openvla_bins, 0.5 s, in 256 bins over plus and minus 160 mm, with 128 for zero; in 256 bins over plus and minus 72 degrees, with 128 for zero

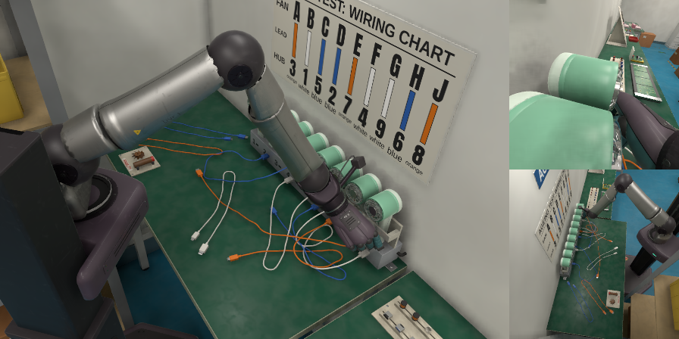R 280 172 1063, 41 49 77, 48 60 -64, 1, tips 15 36 106, 18 59 109, 6 45 63, -10 42 56, -22 42 51. Base. Camera 901, 1 -75 -66

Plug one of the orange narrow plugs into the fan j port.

130 127 130 128 128 128 0 128 128 128 128 128 128 128 128 128 128 128 128 128 128 128 128 128 128
